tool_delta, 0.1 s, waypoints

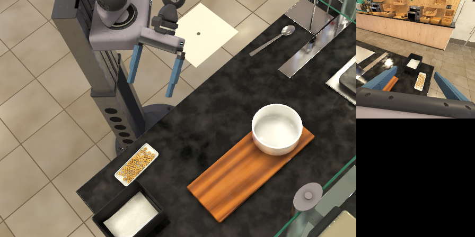R -241 1180 723, -35 58 -74, -87 9 48, 128. Camera 1548, -12 88 45, 99 13 0

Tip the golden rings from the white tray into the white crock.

R486510539488491549500
